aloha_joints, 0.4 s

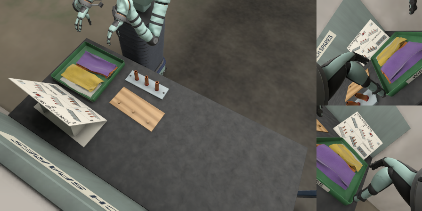R joints 46 23 -31 133 73 -153 114, 447 -95 192, 24 0 -97, 97 0 24, 81, tips 13 -10 103, 18 88 105, 4 90 105. L joints 37 10 -19 137 65 -158 97, 436 119 192, 24 0 -97, -97 0 -24, 81, tips 13 11 103, 18 -89 104, 4 -90 105. Torso joints 278. Base. Camera 1026 754 1028, -38 -20 -91, -50 86 2
[0.640, 0.183, -0.339, 2.385, 1.133, -2.753, 1.694, 1.00, 0.013, 0.011, 0.103, 0.018, -0.089, 0.104, 0.004, -0.090, 0.105, 0.802, 0.406, -0.538, 2.320, 1.271, -2.677, 1.991, 1.00, 0.013, -0.010, 0.103, 0.018, 0.088, 0.105, 0.004, 0.090, 0.105, 0.278, 0.000, 0.000, 0.000]

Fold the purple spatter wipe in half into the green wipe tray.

done
